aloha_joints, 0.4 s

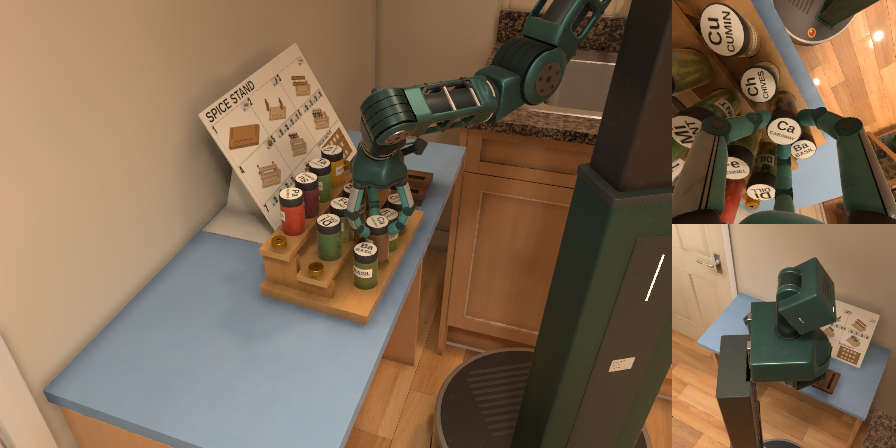R joints -111 32 63 -38 -109 -75, -18 439 109, 0 0 -100, -100 5 0, 36, tips 0 -26 152, 23 13 152, -23 13 152. Torso joints 829. Base. Camera -814 627 680, 81 -12 -57, -16 -99 -3
[-1.934, 0.556, 1.104, -0.669, -1.903, -1.301, 0.25, 0.000, -0.026, 0.152, 0.023, 0.013, 0.152, -0.023, 0.013, 0.152, 0.829, 0.000, 0.000, 0.000]

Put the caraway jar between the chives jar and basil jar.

[-1.932, 0.556, 1.069, -0.662, -1.874, -1.279, 0.15, 0.000, -0.016, 0.148, 0.009, 0.005, 0.146, -0.009, 0.005, 0.146, 0.829, 0.000, 0.000, 0.000]
